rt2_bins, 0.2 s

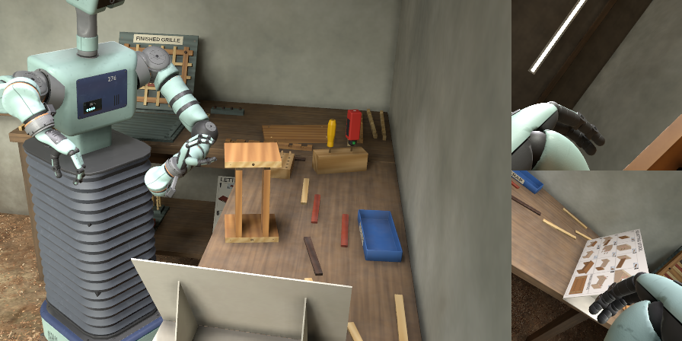R 523 -391 322, 0 0 -100, 97 26 0, 45, tips 13 10 104, 18 68 106, 4 68 105. L 521 67 250, 79 60 12, 6 12 -99, 39, tips 13 -13 104, 18 -65 105, 3 -65 105. Base. Camera 1644 -1025 893, -60 69 -41, 75 66 2

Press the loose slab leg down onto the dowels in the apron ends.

0 128 128 128 128 128 128 114 128 128 128 128 128 128 128 128 128 128 128 128 128 128 128 131 128 128 128 128 128 128 128 128 128 128 128 128
